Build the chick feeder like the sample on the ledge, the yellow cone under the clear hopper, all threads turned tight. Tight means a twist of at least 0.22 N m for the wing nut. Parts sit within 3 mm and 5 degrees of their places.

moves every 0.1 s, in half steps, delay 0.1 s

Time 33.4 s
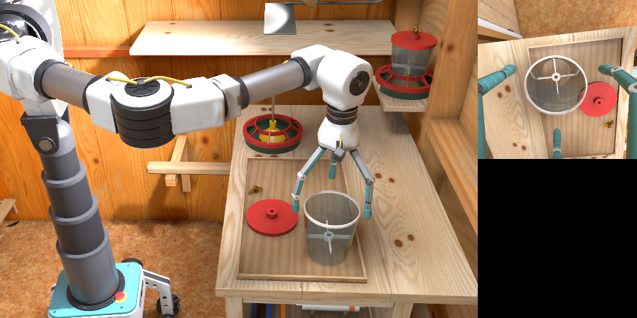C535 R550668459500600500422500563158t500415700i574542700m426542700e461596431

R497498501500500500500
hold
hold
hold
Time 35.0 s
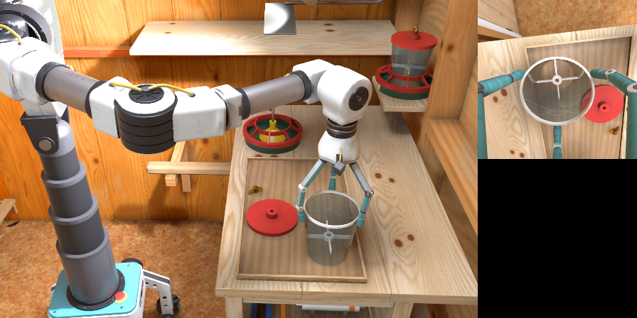C535 R550676459500600500422500563120t500433700i558533700m443533700e461600433

Rt500501500i500499500
Rt500507500i494496500m507496500
Rt500514500i486492500m515491500
Rt500516500i480489500m520488500
R495494504
R487482509
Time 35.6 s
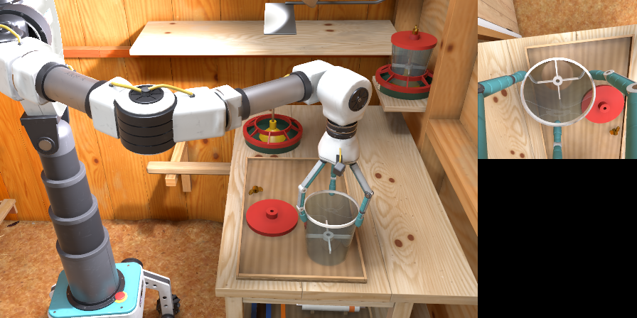C535 R550676459500600500422500563116t500436699i557533700m444532700e461600432

R472466515m519489500
R443452527
R416442540
R398442551e458480442
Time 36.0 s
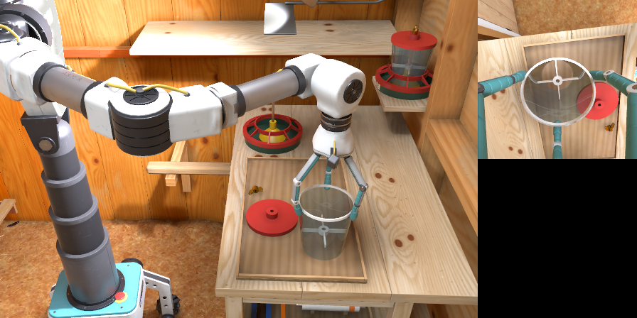C535 R544671462500600500422500563116t500436699i557533700m444532700e457598426

R390444556e458476447
R388450562m520490500
R386452565501498503500
R389454569501496503500
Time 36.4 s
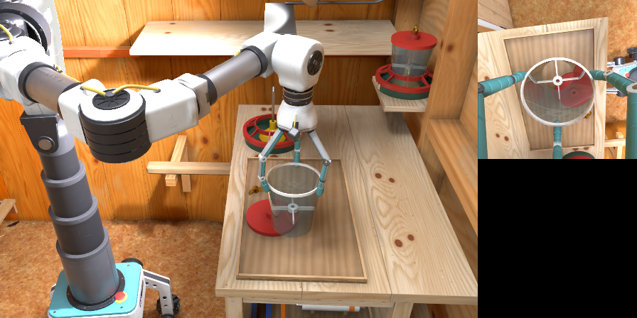C535 R525661472501600500422501563116t500436699i557533700m445533700e450594417

R391456572
R396456577499496502500
R403456585
R415454596e520480519
